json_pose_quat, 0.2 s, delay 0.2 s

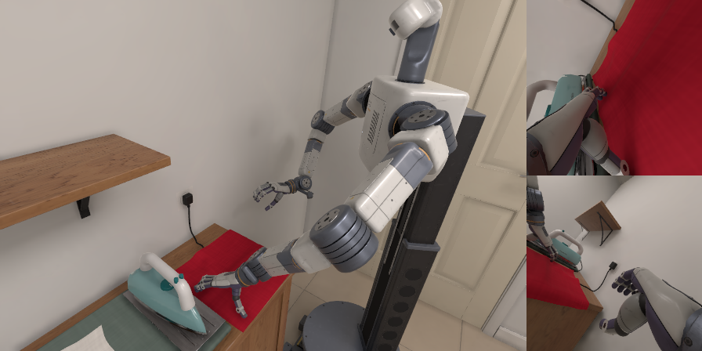R 462 -163 89, 64 42 -64, 54 35 77, 62, tips 15 8 125, 21 85 125, 4 85 125, -13 86 122, -27 88 109. L 553 289 -3, 20 31 -93, -86 50 -1, 96, tips 15 37 106, 21 -130 106, 4 -131 108, -13 -131 105, -31 -124 85. Base. Camera 417 879 751, 4 -89 -45, -100 -7 5
{"right": {"position": [0.462, -0.163, 0.089], "rotation": [0.202, 0.430, 0.797, 0.373], "gripper": 0.062, "thumb": [0.015, 0.008, 0.125], "index": [0.021, 0.085, 0.125], "middle": [0.004, 0.085, 0.125], "ring": [-0.013, 0.086, 0.122], "little": [-0.027, 0.088, 0.109]}, "left": {"position": [0.553, 0.289, -0.003], "rotation": [0.165, -0.490, 0.852, 0.088], "gripper": 0.096, "thumb": [0.015, 0.037, 0.106], "index": [0.021, -0.130, 0.106], "middle": [0.004, -0.131, 0.108], "ring": [-0.013, -0.131, 0.105], "little": [-0.031, -0.124, 0.085]}, "base": [0.000, 0.000, 0.000]}

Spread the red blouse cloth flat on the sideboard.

{"right": {"position": [0.462, -0.162, 0.089], "thumb": [0.015, 0.009, 0.124], "index": [0.021, 0.086, 0.125]}, "left": {"position": [0.551, 0.287, 0.020], "rotation": [0.165, -0.490, 0.852, 0.089], "thumb": [0.015, 0.036, 0.108], "index": [0.021, -0.128, 0.109], "little": [-0.031, -0.125, 0.083]}}
